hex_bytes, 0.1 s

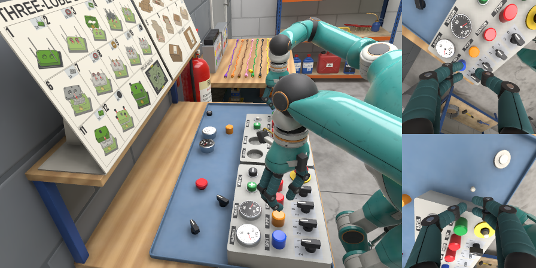R 249 529 987, 0 100 0, 99 0 16, 8, tips 0 -12 143, 12 13 145, -12 13 145. L 136 447 429, -1 100 0, 89 0 45, 21, tips 0 20 145, 12 -18 147, -12 -19 147. Base. Camera 1435, -4 54 84, 100 8 0

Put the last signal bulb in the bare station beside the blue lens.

83081186280280680BFFF8007EB80A800800800800800800800800800800800800D4F800800800800800800800800800800800800
